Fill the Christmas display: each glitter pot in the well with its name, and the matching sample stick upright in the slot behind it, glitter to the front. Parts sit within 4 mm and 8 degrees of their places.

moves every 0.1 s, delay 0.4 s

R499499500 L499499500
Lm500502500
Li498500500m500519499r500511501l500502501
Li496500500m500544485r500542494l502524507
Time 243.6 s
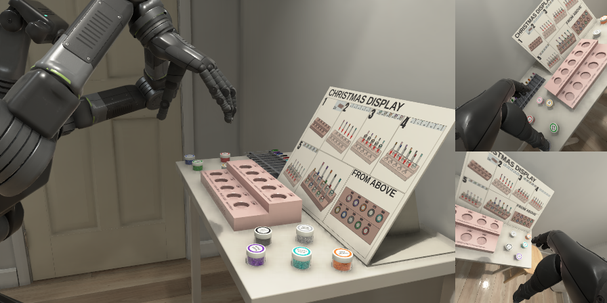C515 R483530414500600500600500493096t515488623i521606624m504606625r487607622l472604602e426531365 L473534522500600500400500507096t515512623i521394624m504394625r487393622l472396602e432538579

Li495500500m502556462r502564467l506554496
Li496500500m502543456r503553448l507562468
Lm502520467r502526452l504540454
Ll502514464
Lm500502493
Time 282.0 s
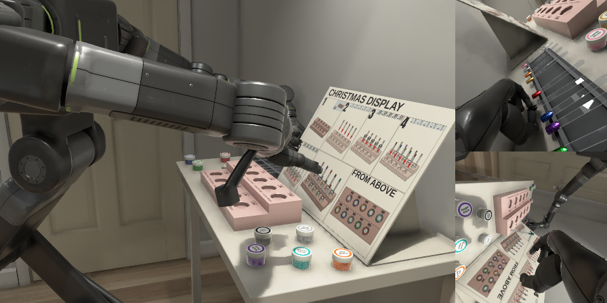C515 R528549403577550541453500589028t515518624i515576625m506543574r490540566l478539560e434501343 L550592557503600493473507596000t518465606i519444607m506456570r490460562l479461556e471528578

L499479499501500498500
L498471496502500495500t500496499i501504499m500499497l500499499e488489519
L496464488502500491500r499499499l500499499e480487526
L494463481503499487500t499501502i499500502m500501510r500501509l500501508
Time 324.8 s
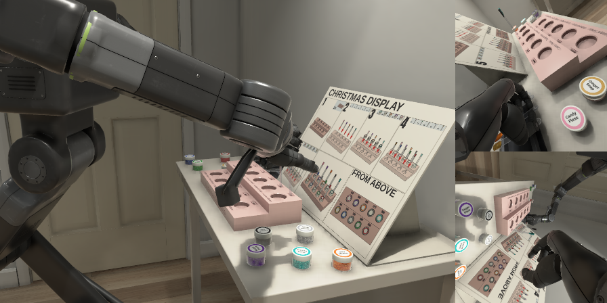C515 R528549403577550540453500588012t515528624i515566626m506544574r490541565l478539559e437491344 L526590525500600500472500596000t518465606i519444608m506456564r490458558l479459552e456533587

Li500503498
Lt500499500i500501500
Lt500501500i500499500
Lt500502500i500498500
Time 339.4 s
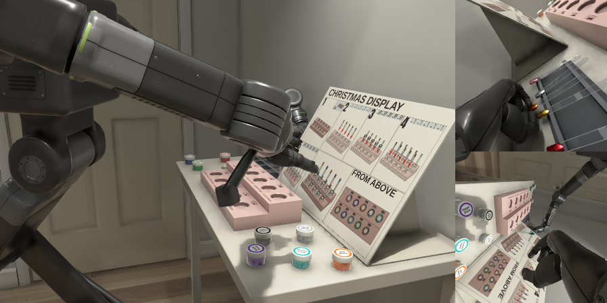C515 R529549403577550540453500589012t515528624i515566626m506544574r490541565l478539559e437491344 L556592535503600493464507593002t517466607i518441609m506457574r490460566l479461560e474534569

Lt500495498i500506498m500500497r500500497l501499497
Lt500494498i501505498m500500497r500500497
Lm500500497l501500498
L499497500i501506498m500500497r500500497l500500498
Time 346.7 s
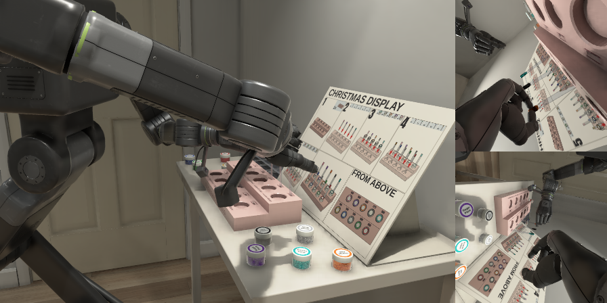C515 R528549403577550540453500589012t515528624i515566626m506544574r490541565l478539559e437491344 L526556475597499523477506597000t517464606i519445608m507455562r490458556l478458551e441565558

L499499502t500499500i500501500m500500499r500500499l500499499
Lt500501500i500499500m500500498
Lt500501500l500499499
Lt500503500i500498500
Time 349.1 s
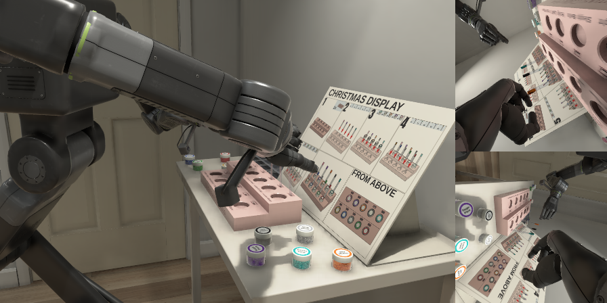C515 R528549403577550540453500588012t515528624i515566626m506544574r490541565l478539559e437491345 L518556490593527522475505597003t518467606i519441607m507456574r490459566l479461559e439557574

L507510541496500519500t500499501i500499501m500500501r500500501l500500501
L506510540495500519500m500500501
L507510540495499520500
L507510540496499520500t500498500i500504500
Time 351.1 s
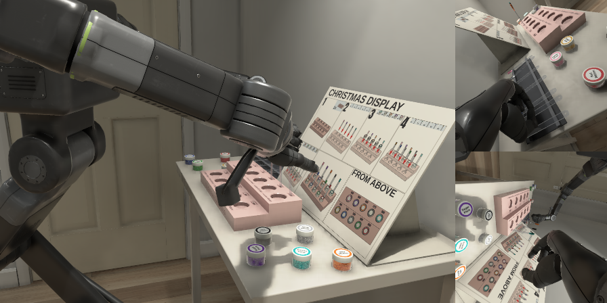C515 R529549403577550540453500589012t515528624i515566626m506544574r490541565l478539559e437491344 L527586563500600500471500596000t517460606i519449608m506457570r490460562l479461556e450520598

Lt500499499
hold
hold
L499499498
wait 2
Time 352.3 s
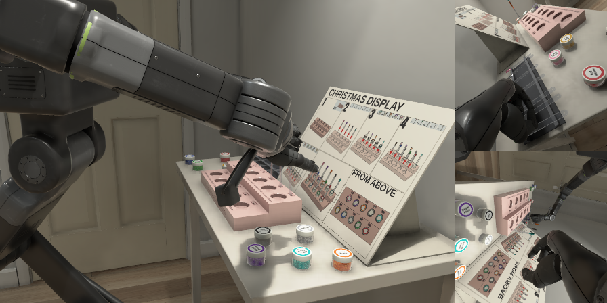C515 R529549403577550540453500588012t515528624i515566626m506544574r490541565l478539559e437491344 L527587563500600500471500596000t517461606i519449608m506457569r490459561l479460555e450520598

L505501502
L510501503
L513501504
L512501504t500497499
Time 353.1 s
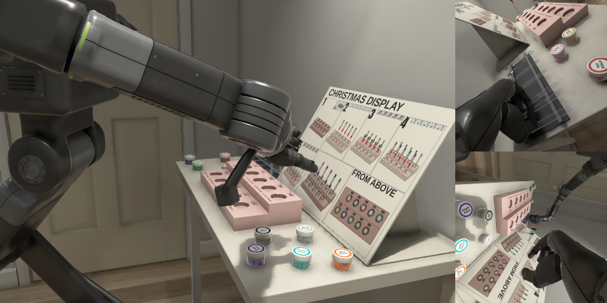C515 R528549403577550540453500589012t515528624i515566626m506544574r490541565l478539559e437491344 L532590564500600500472500596000t517461606i519450607m506457568r490459561l479460555e455523594

L515492506498500499500t501506500i499492500m500500502r500500502l500500502
L522496506497500499500t500509500i498488500r500502503
L524499507496500498500t500509501i499489500m500500502r500501503l500500502
L520502505497500497500m500500502r500500502
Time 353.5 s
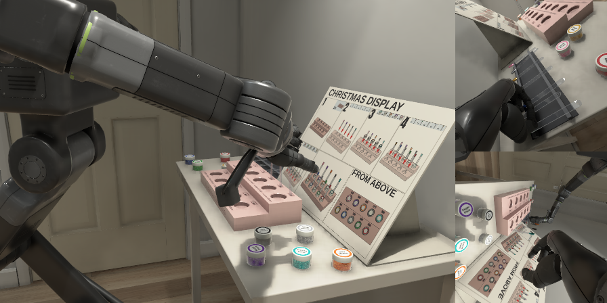C515 R529549403577550540453500589012t515528624i515566626m506544574r490541565l478539559e437491344 L535589565500600500472500596000t517460606i519449608m506457568r490459561l479460555e457523592

L514505503498500497500t500502500m500500502r500500502l500500501
L507507501m500500503r500500502
L502507501r500500501l501501501
L499506501
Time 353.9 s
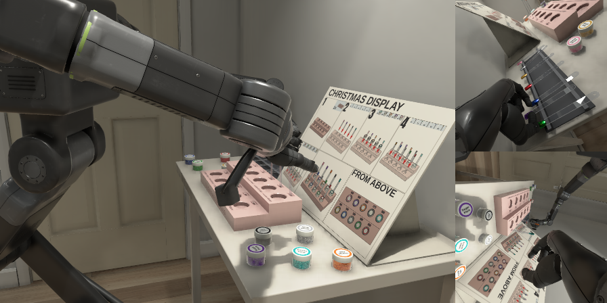C515 R529549403577550540453500589012t515528624i515566626m506544574r490541565l478539559e437491344 L544588568502600495472505596007t517469606i518437608m506457571r490460564l478460558e466525585

L499505500
Ll500500501
hold
hold
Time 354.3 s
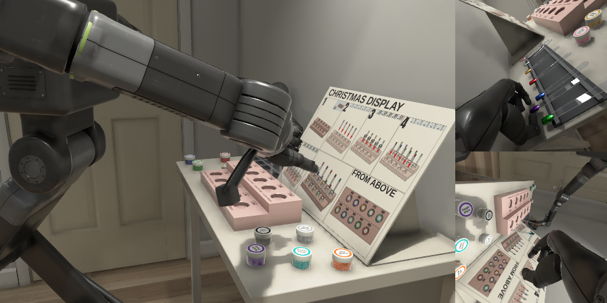C515 R529549403577550540453500589012t515528624i515566626m506544574r490541565l478539559e437491344 L547591568504600494472507596009t518470606i518436608m506457574r490460566l478460559e469526581

L499498499
L498499499500499501500t500497499i500503499m500500499r500500499l501500499
L498499499t500498500i500502500m500500501r500499500l501500500
Lt500495500i500505500
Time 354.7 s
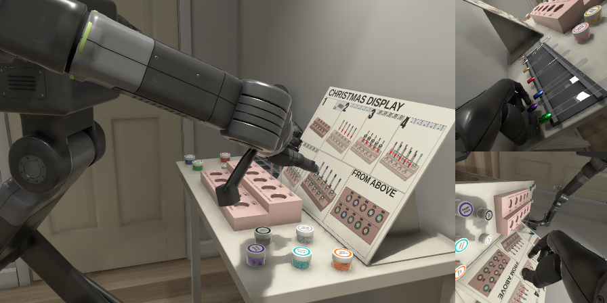C515 R529549403577550540453500589012t515528624i515566626m506544574r490541565l478539559e437491344 L547592568504600494472507596009t518470606i518436608m506457574r490460566l478461560e469526581

Li500504501m500500501r500500501
Li500505500
Li501505500
Lt500502500i500502499r500500499
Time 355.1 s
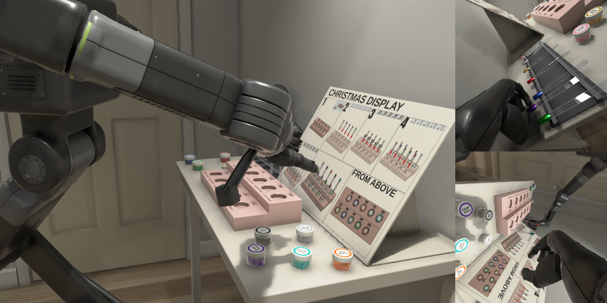C515 R529549403577550540453500589012t515528624i515566626m506544574r490541565l478539559e437491344 L546592568503600494471507596006t518468606i518438607m506457574r490460566l479460559e469526581

Lt501499498i501503498m500500498r500500498l500500499
Lt501496497i501504497m500500497r500500497l500500497
Lt501494497m500500497r500500497
Lt500494498i501505498m500500497r500500497
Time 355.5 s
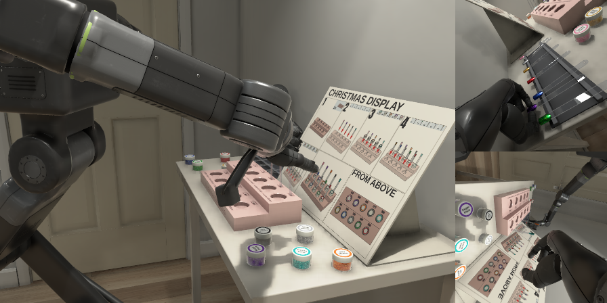C515 R529549403577550540453500588012t515528624i515566626m506544574r490541565l478539559e437491344 L546592568503600494471507596002t517466607i518442609m506457575r490460566l479461560e469526581

Lm500500497r500500497l501500498
Li501506498m500500497r500500497l501499498
Lt501494498m500500497r500500497l501499498
Lm500500497r500500497l500500498
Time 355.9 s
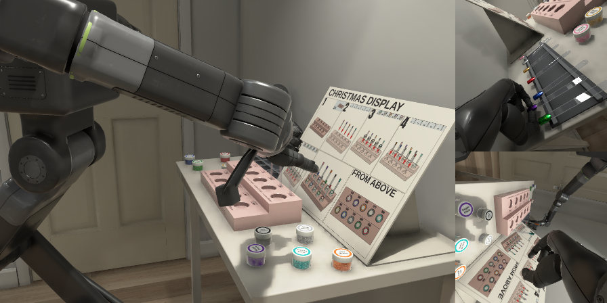C515 R529549403577550540453500588012t515528624i515566626m506544574r490541565l478539559e437491344 L546592568503600494471507596000t518465605i519443607m507457572r490460563l479460557e469526581

L499497500i501506497m500500497l500500498
L499495500m500500497r500499497l500500498
L499493500
L499491499i500506497m500499498l500499498e500494505
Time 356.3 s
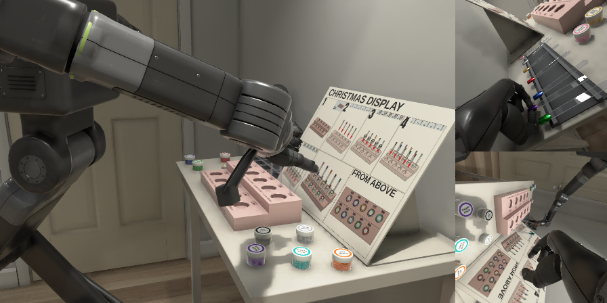C515 R529549403577550540453500588012t515528624i515566626m506544574r490541565l478539559e437491344 L546592568503600494471507596000t518465606i519444608m507457567r490460560l479460554e469526581

L499492499
L499494500t501493497m500499498r499499499
L499496500
hold
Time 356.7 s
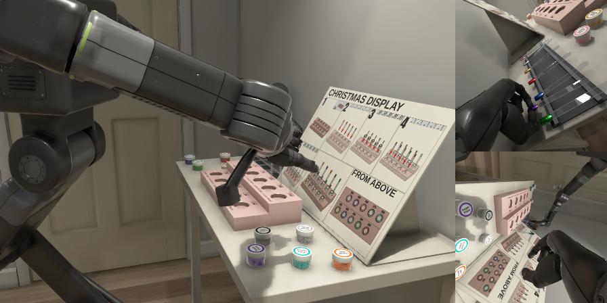C515 R529549403577550540453500588012t515528624i515566626m506544574r490541565l478539559e437491344 L546590568503600494471507596000t518465606i519444608m507456564r490459557l479459552e468525582

Lr500498499
hold
hold
L498493497501500497500
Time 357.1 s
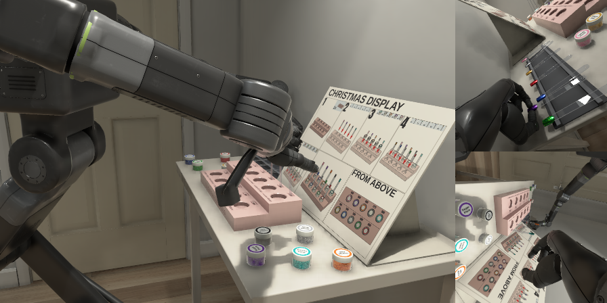C515 R529549403577550540453500589012t515528624i515566626m506544574r490541565l478539559e437491344 L546589568503600494471507596000t518464606i519444608m507455563r490459556l478459551e468524583

L497486494502500494500
L495477488503500489500
L493471480504499485500
L491468473505499482500
L489469468505500481500
L489471464504500480500
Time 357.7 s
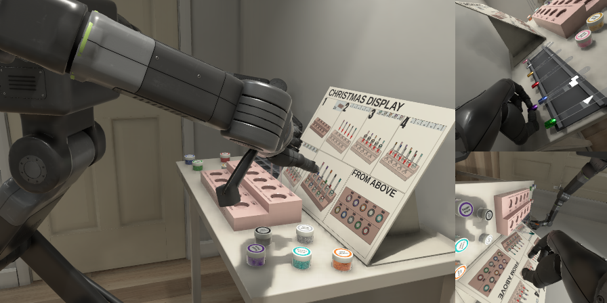C515 R529549403577550540453500588012t515528624i515566626m506544574r490541565l478539559e437491344 L546586567507600495471506596000t518464606i518444608m507455563r490457556l478459551e465524586

L489472462504500480500
L488474461505500480500
L487476461505500480500
L487477460505500480500
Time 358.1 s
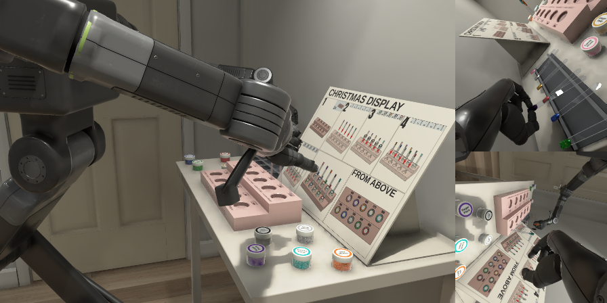C515 R528549403577550540453500588012t515528624i515566626m506544574r490541565l478539559e437491345 L544573555533594504472506596000t518464606i518444608m507455563r490457556l478459551e449517599

L487478460505500481500
L487479460505500481500
L487480460505500480500
L487480460505499479500
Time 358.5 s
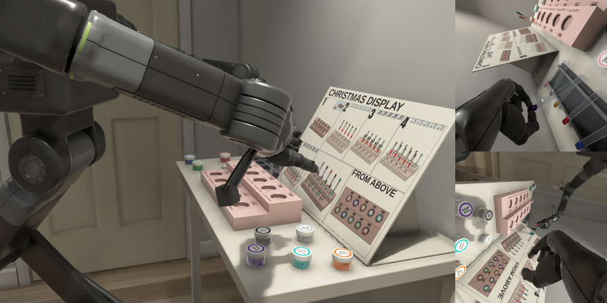C515 R528549403577550540453500588012t515528624i515566626m506544574r490541565l478539559e437491344 L540562540558580511473506596000t518464606i518444608m507455563r490457556l478459551e445513602

L487482462505499480500
L486483462505499480500
L485484461506499480500
L484485460506499480500
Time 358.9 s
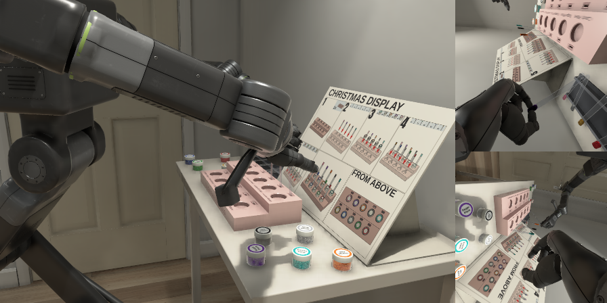C515 R528549403577550540453500588012t515528624i515566626m506544574r490541565l478539559e437491344 L536553523578560516475506597000t518464606i518444608m507455563r490457556l478459551e445524599

L484488461505499480500
L484493462505499480500
L484499464505499481500
L486506472504500485500
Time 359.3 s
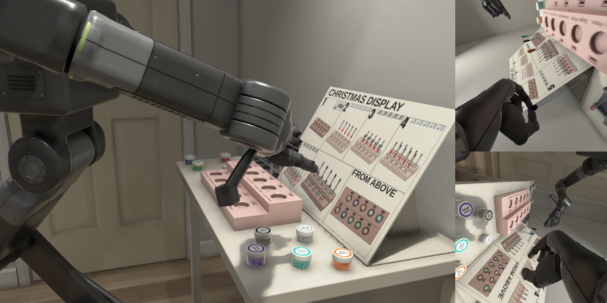C515 R528549403577550540453500589012t515528624i515566626m506544574r490541565l478539559e437491344 L530545507591535521476506597000t518464606i518444608m507455563r490457556l478459551e446542587

L490512481504500489500e484519481
L494514490502500493500e487511490
L497513496501500496500
L499508500
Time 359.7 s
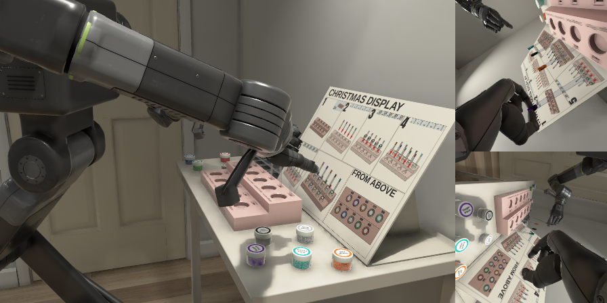C515 R528549403577550540453500589012t515528624i515566626m506544574r490541565l478539559e437491344 L524543491597509523476506597000t518464606i518444608m507455563r490457556l478459551e441558572

hold
hold
hold
hold
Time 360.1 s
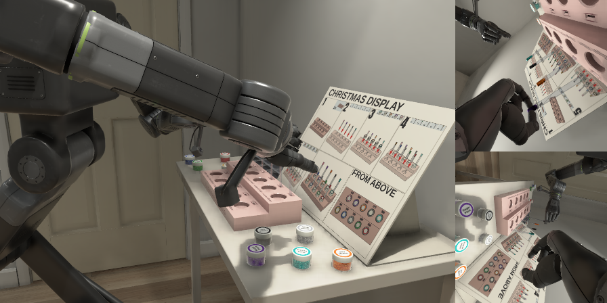C515 R528549403577550540453500588012t515528624i515566626m506544574r490541565l478539559e437491344 L522547487597500524476505597000t518464606i518444608m507455563r490457556l478459551e437561569

L500500502
hold
L500500502
hold
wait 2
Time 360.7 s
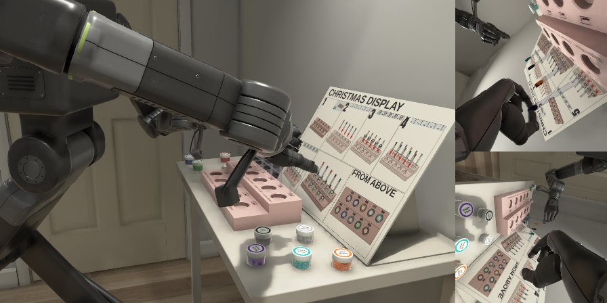C515 R528549403577550540453500588012t515528624i515566626m506544574r490541565l478539559e437491344 L522548488597499524477505597000t518464606i518444608m507455563r490457556l478459551e436561569

L500500502
L501501503
L501503504
L500505502
L499505501
L499505500
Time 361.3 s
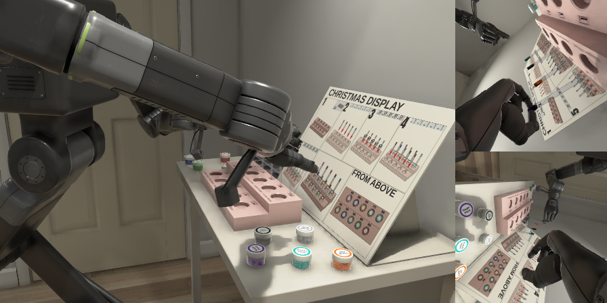C515 R528549403577550540453500589012t515528624i515566626m506544574r490541565l478539559e437491344 L522548488597499524477505597000t518464606i518444608m507455563r490457556l478459551e436561569

L500505501501500500500
L499505501
L499505500501500499500
L498505500501500499500
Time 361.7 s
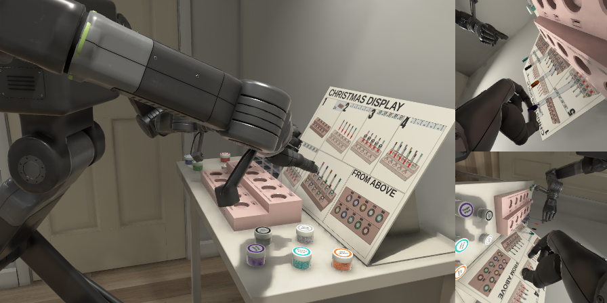C515 R528549403577550540453500588012t515528624i515566626m506544574r490541565l478539559e437491344 L522551488597499523477505597000t518464606i518444608m507455563r490457556l478459551e434561569

L499505500
L499505500501500500500
L499505500
L499505501
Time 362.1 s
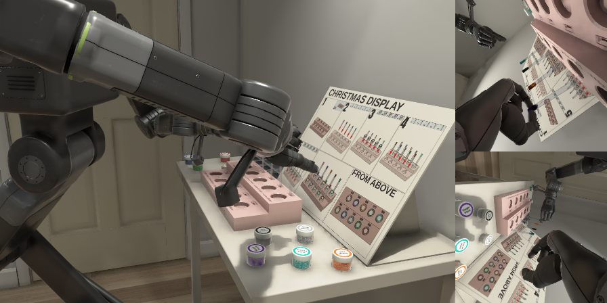C515 R528549403577550540453500588012t515528624i515566626m506544574r490541565l478539559e437491344 L522553488597498524477504597000t518464606i518444608m507455563r490457556l478459551e434562569

L500504501
L500503501
L500503501
hold
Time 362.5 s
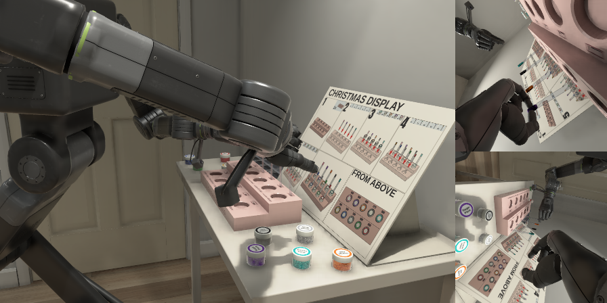C515 R528549403577550540453500589012t515528624i515566626m506544574r490541565l478539559e437491344 L522556488597498524477502597000t518464606i518444608m507455563r490457556l478459551e432562568

L500499501
Lt500497498
Lt500497499i501504498m500500502r500501502l500500501
hold
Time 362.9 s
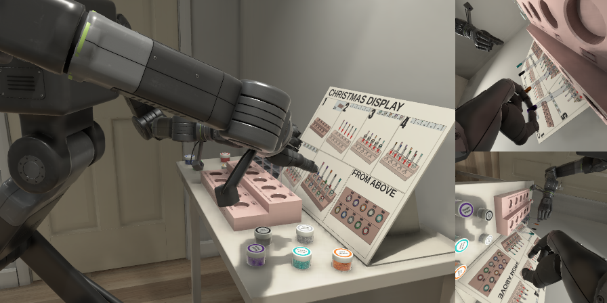C515 R528549403577550540453500589012t515528624i515566626m506544574r490541565l478539559e437491344 L522557488597498524477503597000t518464606i519444608m507455563r490457556l478459551e432563568

Lm500500503r500501503l501501502
hold
Lt500498499
Lt500499499i500501499r500500499l500499500
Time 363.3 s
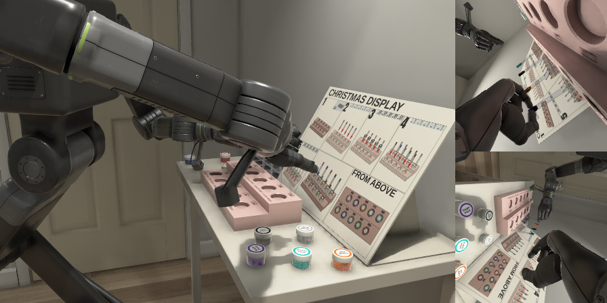C515 R528549403577550540453500588012t515528624i515566626m506544574r490541565l478539559e437491344 L522556488597498524477503597000t518464606i519444608m507455564r490458557l478459552e432563568

Lt500501500i500499500m500500499l499499499
Lt500501500
Lt500502500i500498500
Lt500503501i500497500
Lt500506502i499493500m500500501r500500501l501500501
Lt500507501i499492500m500501505r500502503
